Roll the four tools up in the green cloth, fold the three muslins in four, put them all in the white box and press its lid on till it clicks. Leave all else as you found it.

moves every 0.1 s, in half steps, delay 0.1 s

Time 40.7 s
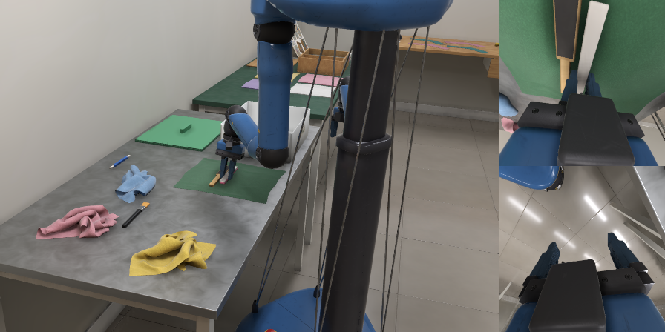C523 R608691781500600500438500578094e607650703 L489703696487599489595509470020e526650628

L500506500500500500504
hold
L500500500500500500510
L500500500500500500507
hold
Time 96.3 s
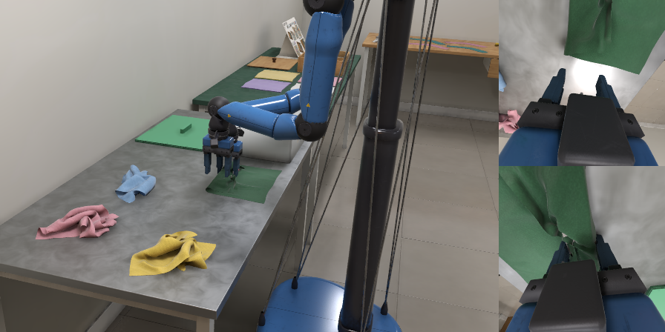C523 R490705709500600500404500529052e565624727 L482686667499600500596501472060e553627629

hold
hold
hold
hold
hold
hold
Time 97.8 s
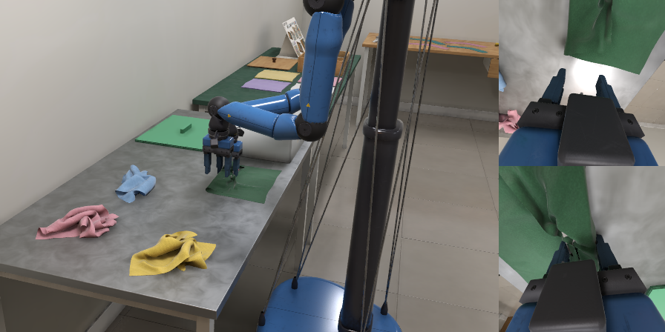C523 R490705709500600500404500529052e565624727 L482686667499600500596501472060e553627629

hold
hold
hold
hold
hold
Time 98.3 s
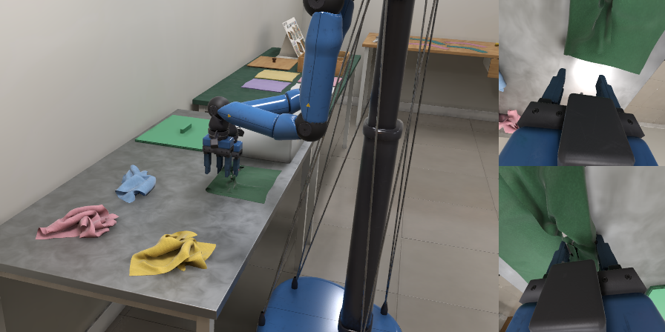C523 R490705709500600500404500529052e565624727 L482686667499600500596501472060e553627629

hold
hold
hold
hold
hold
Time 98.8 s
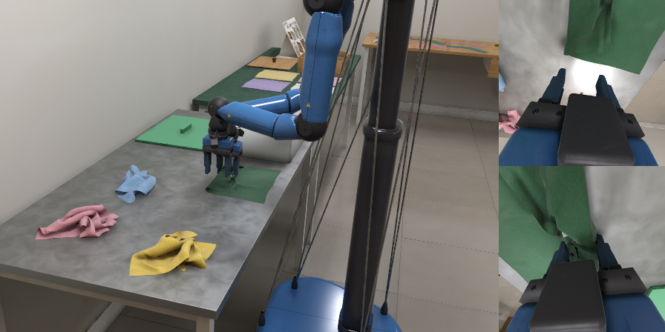C523 R490705709500600500404500529052e565624727 L482686667499600500596501472060e553627629

hold
hold
hold
hold
hold
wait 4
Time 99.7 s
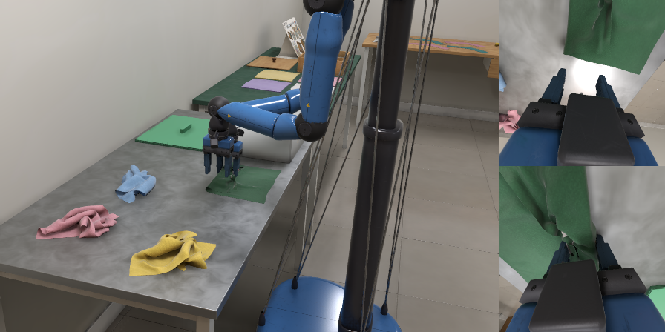C523 R490705709500600500404500529052e565624727 L482686667499600500596501472060e553627629

hold
hold
hold
hold
hold
hold
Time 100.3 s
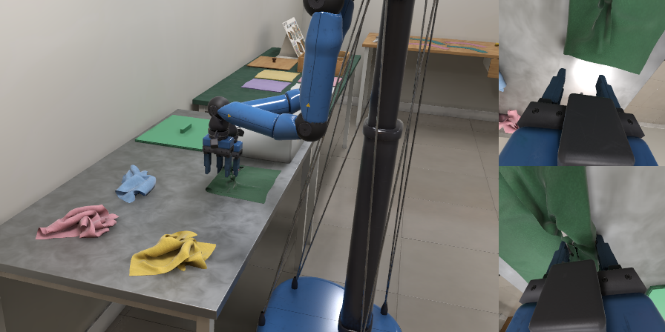C523 R490705709500600500404500529052e565624727 L482686667499600500596501472060e553627629

hold
hold
hold
hold
hold
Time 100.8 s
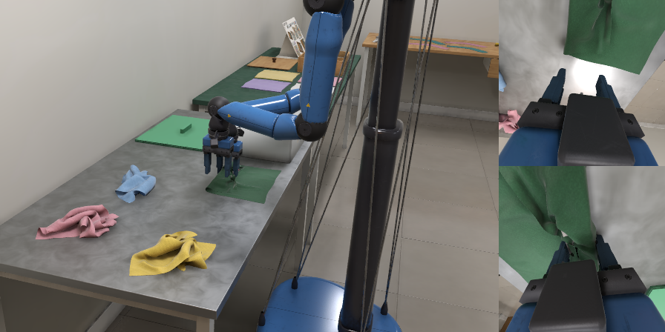C523 R490705709500600500404500529052e565624727 L482686667499600500596501472060e553627629

hold
hold
hold
hold
hold
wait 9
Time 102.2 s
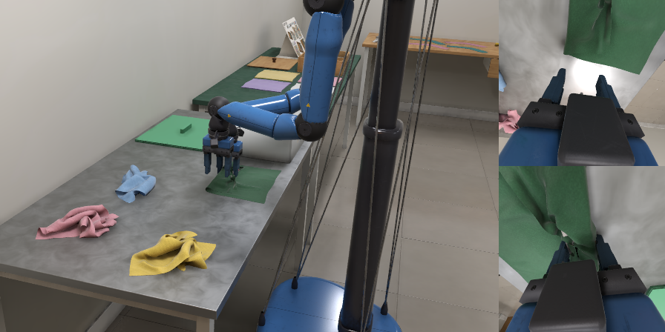C523 R490705709500600500404500529052e565624727 L482686667499600500596501472060e553627629

hold
hold
hold
hold
hold
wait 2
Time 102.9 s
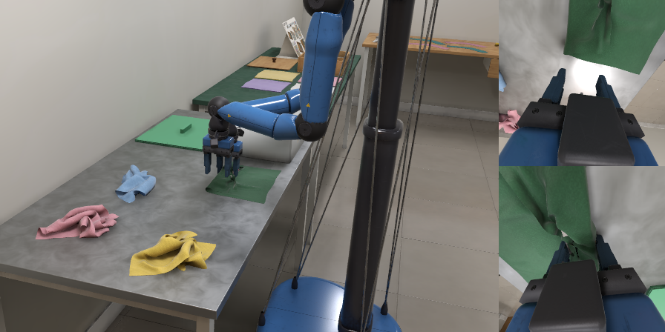C523 R490705709500600500404500529052e565624727 L482686667499600500596501472060e553627629

hold
hold
hold
hold
hold
